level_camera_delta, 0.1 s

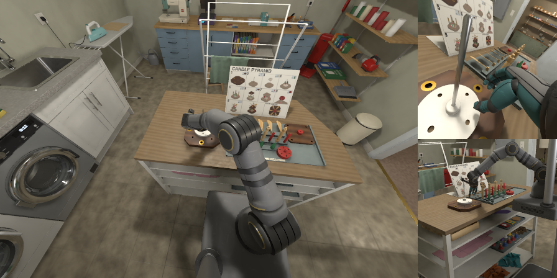R 13 622 516, -2 92 38, 99 -3 11, 41, tips 13 12 105, 20 66 106, 5 65 105. Base. Camera 709, 0 81 58, 100 0 0

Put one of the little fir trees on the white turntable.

R561489467495505500499t500500500i501500500m500499500
